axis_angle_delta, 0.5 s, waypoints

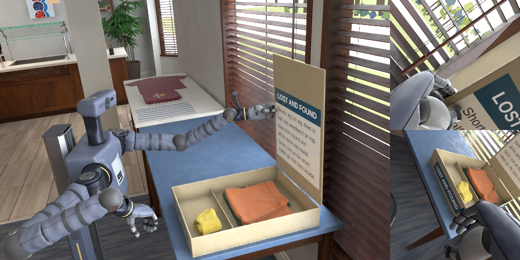R 274 -382 177, 0 0 -100, 61 79 0, 26, tips 15 26 124, 21 67 125, 4 68 125, -12 67 122, -28 70 109. L 860 146 393, 70 -71 9, -71 -70 1, 5, tips 16 -42 120, 20 -60 123, 4 -63 123, -13 -67 122, -28 -75 109. Base. Camera 525 -1356 938, -3 93 -38, 100 0 -9

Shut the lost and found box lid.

right position: 0.0 0.0 0.0; gripper: 2.6; thumb: 0.0 -0.1 0.0; index: 0.0 0.0 0.0; middle: 0.0 0.1 0.0; ring: 0.0 0.0 0.0; little: 0.0 0.0 0.0
left position: -4.6 -1.1 1.7; rotation: 0.36 -0.73 -0.58 11.2; gripper: 2.9; thumb: -0.1 1.7 0.5; index: 0.1 -0.9 0.2; middle: 0.0 -0.4 0.2; ring: 0.0 0.0 0.0; little: 0.0 0.5 0.0
base: 0.0 0.0 0.0
